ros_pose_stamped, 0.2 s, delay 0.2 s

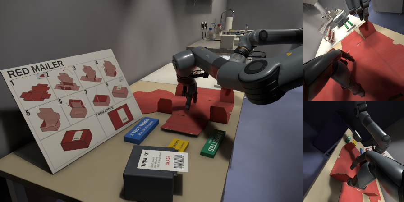R 452 -207 95, 26 13 -96, 17 97 18, 16, tips 17 24 124, 25 68 125, 6 44 75, -13 40 67. L 591 -61 28, -1 5 -100, -7 100 5, 62, tips 17 7 124, 28 -99 125, 6 -43 75, -13 -40 67. Base. Camera 354 868 404, 39 -85 -36, -91 -41 -1
right_pose: {position: {x: 0.4525, y: -0.2066, z: 0.0954}, orientation: {x: 0.097, y: 0.985, z: 0.078, w: 0.123}}
right_gripper: {position: 0.0156}
right_thumb: {thumb_x: 0.0172, thumb_y: 0.0239, thumb_z: 0.1237}
right_index: {index_x: 0.0255, index_y: 0.0684, index_z: 0.1251}
right_middle: {middle_x: 0.0056, middle_y: 0.0437, middle_z: 0.0751}
right_ring: {ring_x: -0.0131, ring_y: 0.0402, ring_z: 0.0668}
left_pose: {position: {x: 0.5913, y: -0.0610, z: 0.0280}, orientation: {x: 0.033, y: -0.999, z: -0.026, w: 0.002}}
left_gripper: {position: 0.0615}
left_thumb: {thumb_x: 0.0170, thumb_y: 0.0068, thumb_z: 0.1237}
left_index: {index_x: 0.0284, index_y: -0.0990, index_z: 0.1251}
left_middle: {middle_x: 0.0056, middle_y: -0.0434, middle_z: 0.0751}
left_ring: {ring_x: -0.0131, ring_y: -0.0404, ring_z: 0.0667}
base: {forward: 0.0000, left: 0.0000, turn_left: 0.000}

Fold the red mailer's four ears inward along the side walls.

right_pose: {position: {x: 0.4533, y: -0.2074, z: 0.0599}, orientation: {x: 0.096, y: 0.985, z: 0.077, w: 0.124}}
right_gripper: {position: 0.0142}
right_thumb: {thumb_x: 0.0171, thumb_y: 0.0244, thumb_z: 0.1236}
right_index: {index_x: 0.0255, index_y: 0.0672, index_z: 0.1251}
right_middle: {middle_x: 0.0056, middle_y: 0.0433, middle_z: 0.0753}
right_ring: {ring_x: -0.0131, ring_y: 0.0402, ring_z: 0.0672}
left_pose: {position: {x: 0.5905, y: -0.0625, z: 0.0106}, orientation: {x: 0.033, y: -0.999, z: -0.026, w: 0.002}}
left_gripper: {position: 0.0611}
left_thumb: {thumb_x: 0.0169, thumb_y: 0.0069, thumb_z: 0.1241}
left_index: {index_x: 0.0282, index_y: -0.0984, index_z: 0.1252}
left_middle: {middle_x: 0.0056, middle_y: -0.0434, middle_z: 0.0752}
left_ring: {ring_x: -0.0132, ring_y: -0.0405, ring_z: 0.0670}
